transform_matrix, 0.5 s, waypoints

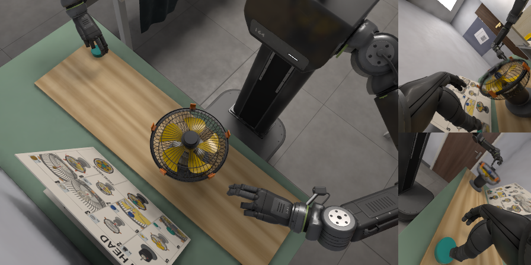R 389 -493 69, 1 6 -100, 17 98 6, 58, tips 13 4 105, 20 74 105, 5 74 105, -8 34 55, -18 33 50. L 508 192 242, 20 -53 -82, -30 77 -57, 69, tips 13 2 104, 20 -80 105, 5 -80 106, -8 -34 55, -18 -33 50. Base. Camera 721 147 947, -34 -18 -92, -66 74 10
right matrix: -0.985 0.174 0.009 0.389 0.174 0.983 0.064 -0.493 0.003 0.064 -0.998 0.069; gripper: 0.058; thumb: 0.013 0.004 0.105; index: 0.020 0.074 0.105; middle: 0.005 0.074 0.105; ring: -0.008 0.034 0.055; little: -0.018 0.033 0.050
left matrix: -0.933 -0.296 0.204 0.508 -0.360 0.768 -0.530 0.192 0.001 -0.568 -0.823 0.242; gripper: 0.069; thumb: 0.013 0.002 0.104; index: 0.020 -0.080 0.105; middle: 0.005 -0.080 0.106; ring: -0.008 -0.034 0.055; little: -0.018 -0.033 0.050
base: 0.000 0.000 0.000

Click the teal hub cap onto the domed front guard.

right matrix: -0.985 0.174 -0.002 0.389 0.174 0.985 -0.008 -0.513 0.001 -0.008 -1.000 0.022; gripper: 0.057; middle: 0.005 0.075 0.105; little: -0.017 0.032 0.049
left matrix: -0.933 -0.296 0.203 0.508 -0.359 0.768 -0.531 0.192 0.001 -0.568 -0.823 0.242; gripper: 0.070; thumb: 0.012 0.001 0.105; little: -0.017 -0.033 0.049
